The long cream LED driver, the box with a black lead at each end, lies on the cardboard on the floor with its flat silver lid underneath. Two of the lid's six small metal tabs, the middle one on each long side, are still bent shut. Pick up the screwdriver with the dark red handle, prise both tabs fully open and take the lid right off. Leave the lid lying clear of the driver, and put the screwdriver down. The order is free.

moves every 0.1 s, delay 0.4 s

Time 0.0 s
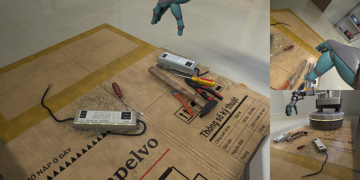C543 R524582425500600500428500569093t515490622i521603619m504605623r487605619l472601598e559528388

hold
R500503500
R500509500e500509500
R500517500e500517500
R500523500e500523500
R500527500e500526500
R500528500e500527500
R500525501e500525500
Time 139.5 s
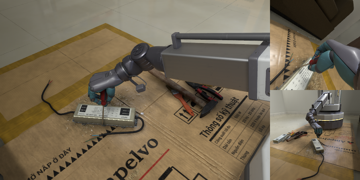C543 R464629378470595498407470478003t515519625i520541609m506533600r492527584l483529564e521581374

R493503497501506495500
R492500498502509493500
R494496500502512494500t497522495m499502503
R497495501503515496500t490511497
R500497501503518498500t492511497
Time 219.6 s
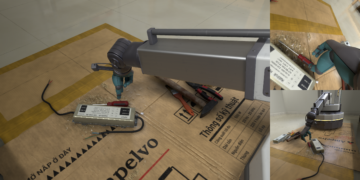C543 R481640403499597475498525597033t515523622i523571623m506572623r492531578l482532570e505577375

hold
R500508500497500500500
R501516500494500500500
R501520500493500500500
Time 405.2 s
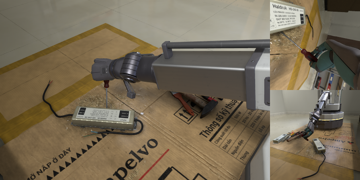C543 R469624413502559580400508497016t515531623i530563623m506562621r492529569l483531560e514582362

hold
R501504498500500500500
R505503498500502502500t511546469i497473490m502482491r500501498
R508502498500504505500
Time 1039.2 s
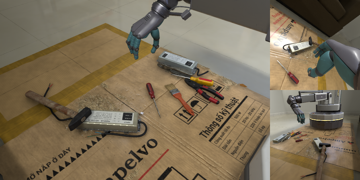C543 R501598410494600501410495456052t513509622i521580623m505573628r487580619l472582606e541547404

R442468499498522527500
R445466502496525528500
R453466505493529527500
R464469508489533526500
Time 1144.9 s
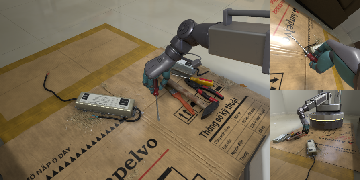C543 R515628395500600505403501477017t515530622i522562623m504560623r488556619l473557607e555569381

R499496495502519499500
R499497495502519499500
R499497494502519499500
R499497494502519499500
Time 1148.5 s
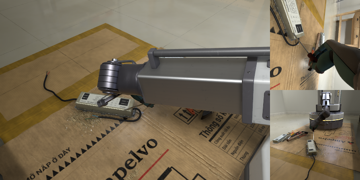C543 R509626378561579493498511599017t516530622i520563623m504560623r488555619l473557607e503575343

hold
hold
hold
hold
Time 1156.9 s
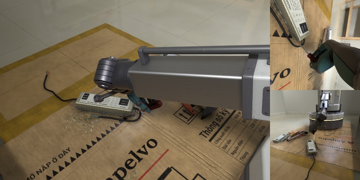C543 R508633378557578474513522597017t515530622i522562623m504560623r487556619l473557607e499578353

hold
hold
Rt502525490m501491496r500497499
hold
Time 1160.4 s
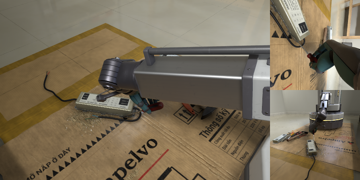C543 R508635378552582476513521597017t515529622i521561622m504560623r487555619l473557607e503578352

hold
hold
hold
hold
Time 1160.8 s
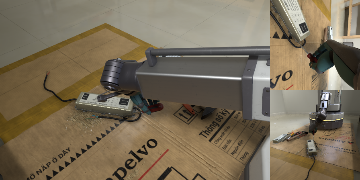C543 R508636378550583476513521597017t515529622i521561622m504560623r487555619l473557607e503578352

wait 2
R502502499501500502500
R503504499502500504500t502525490i500489497m500492497
R505505499502501506500
R505505499502501506500
R505505498502500506500
R504506498502500506500
R504506499502500506500
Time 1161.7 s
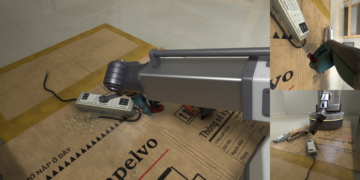C543 R509637378546586477512519597017t515529622i521561623m504560623r487555619l473557607e507578350

R504506499502500506500
R504505498502500506500
R503505498502500506500
R503506499502500506500
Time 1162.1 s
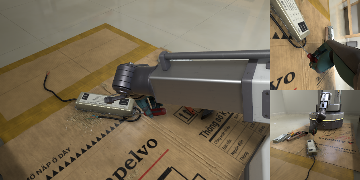C543 R511640377538590480511517598017t515529622i521561623m504560623r487555619l473557607e512579348

R503506499502500506500
R503506499502500506500
R503506499501500505500
R502505500501500503500
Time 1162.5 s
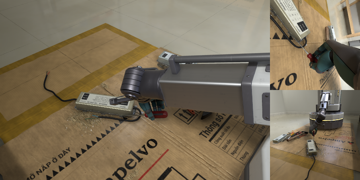C543 R512642377530594483509515598017t515529622i521561622m504559623r487555619l473557607e518580346

R501503500
hold
hold
hold
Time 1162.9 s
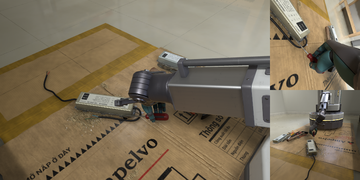C543 R513643377524596485508513599016t515528622i521560622m504559622r488554619l473557607e522581344

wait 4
R502505500500500502500
R503507499501500504500
R503508499501500505500
R503509499501500505500i499491498m501494498
R503509499501501506500
R503508499501501506500
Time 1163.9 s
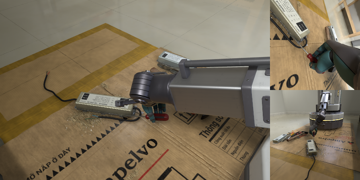C543 R513644377522597486508512599016t515528622i521560622m504558622r488554618l473557607e523582344

R503507499501500505500t501517495m500495499r500501500l500498500
R503506499501500504500
R502504500501500503500t501518494i500490498
Rt501520492i500489497m500495498
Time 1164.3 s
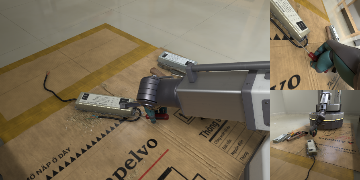C543 R514647376514598488508511599010t515533621i521560622m505556622r488553618l473557607e528584342

Rt502522490i500488496
Rt502523490i499487496m500495497
hold
Rm500494497
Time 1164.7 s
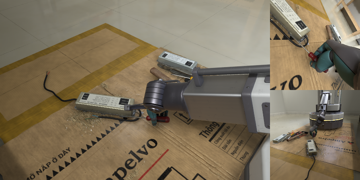C543 R514649376509599490507509599009t516533622i521560622m505555622r488554618l473555607e530585341

hold
hold
hold
hold
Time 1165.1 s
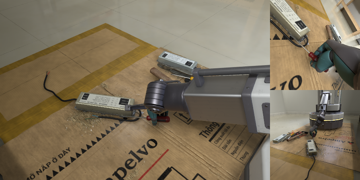C543 R514649376509599490507509599008t515535621i521560622m504555622r488554618l473555607e530585341

hold
R500497500497500499500
R499495500495501498500
R499494500494501497500
R499494500493501497500
R499493501493502498500
R499493501493502498500
R499494501493502497500
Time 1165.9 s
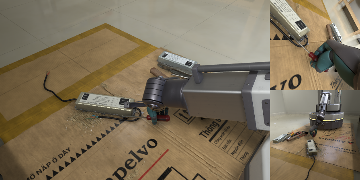C543 R514647376511598485508515599008t515535621i521560622m504555622r488554618l473555607e529583344

R499494500492502497500
R498494500492503497500
R498494501493503497500
R498494501493503496500
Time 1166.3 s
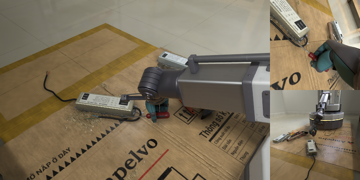C543 R514644376514596474512524596008t514535621i521560622m504555622r488554618l473555607e526580348

R498494501492504496500
R497494502492504497500
R497494502492503497500
R497494501492503497500
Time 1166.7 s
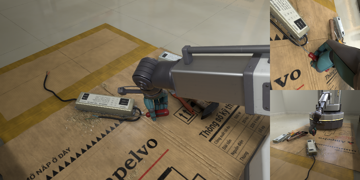C543 R513642375517592464517533593008t514535621i521560622m504555622r488554618l473555607e523577354

R497494502493504496500
R497494502493504496500
R498495502492503497500
R498495502492503497500
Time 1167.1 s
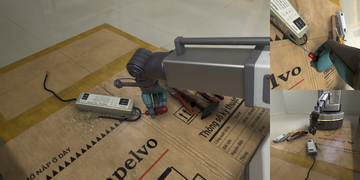C543 R512639375519586453523543587008t514535621i521560622m504555622r488554618l473555607e519575360

R498495503493503497500
R498496503495502497500
R499498503497502498500
R500500503498501499500
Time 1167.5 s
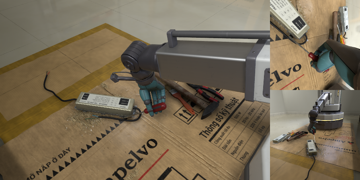C543 R511636376520580443530551581008t514535621i521560622m504555622r488554618l473555607e515574367

hold
R501501502
hold
hold
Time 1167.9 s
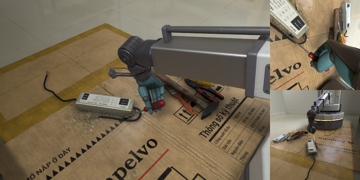C543 R511635377521576438534554577008t514535621i521560622m504555622r488554618l473555607e513574371

hold
hold
Rt505522491i499486496
hold
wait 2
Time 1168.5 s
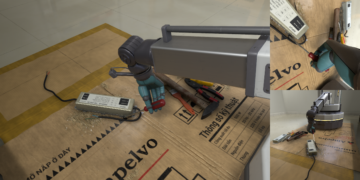C543 R511636377521576438534554577008t514535621i521560622m504555622r488554618l473555607e513574371

R499499498502502501500
R498497496503503501500m500496498
R498497495503503501500
R498498497502503501500
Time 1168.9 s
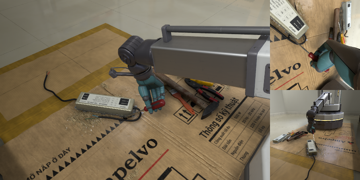C543 R511636377521576438534554577008t515534621i520560622m504554622r488554618l473555607e513574371

hold
R500500502501501501500
R501501504
R502502504
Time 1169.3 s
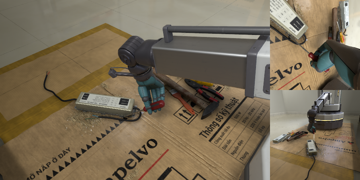C543 R510635376517578440536551578008t515535621i520560622m504554622r488554618l473555607e514573369

hold
R500500501
hold
hold
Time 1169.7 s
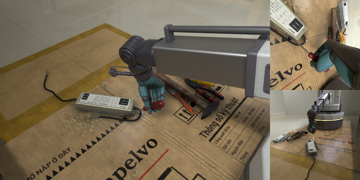C543 R510635377516579441537551578008t515535621i520560622m504554622r488554618l473555607e514573369

Rt503522491
hold
hold
hold
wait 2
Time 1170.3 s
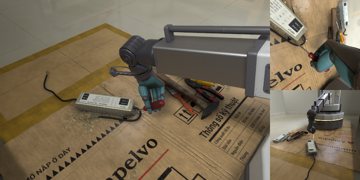C543 R510635377516579441537551578008t515534621i520559622m504554622r488554618l473555607e514573369

hold
R500501500500500501500
R501503499501501501500
R501503499501501501500
R500503500500501501500
R500503500500501502500
R500503500
R500502500501500501500
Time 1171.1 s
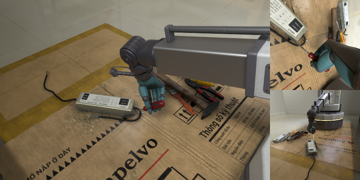C543 R511636377515580441537551578008t515534621i520559622m504554622r488554618l473555607e515573369

R499502500501500501500
R500503500501501502500
R500503500
R500502500500500502500t503523490m501497499
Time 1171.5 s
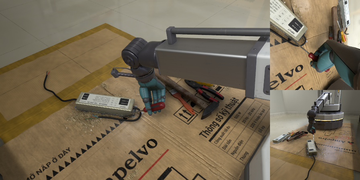C543 R510637377513580441537551578008t515534621i520559622m504554622r488554618l473555607e516574369

R499502499
R500503499500500501500
R500503500501501501500
hold
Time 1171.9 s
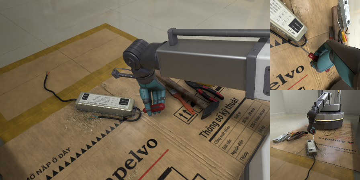C543 R510638377511581442536551578008t515534621i520559622m504554622r488554618l473555607e517575368

hold
hold
hold
Rt505522490l499499500
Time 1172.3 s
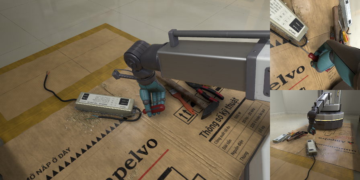C543 R510639377509582443535551578008t514535621i520559622m505555622r488554618l473555607e518575368

hold
hold
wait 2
R500500501501501500500
hold
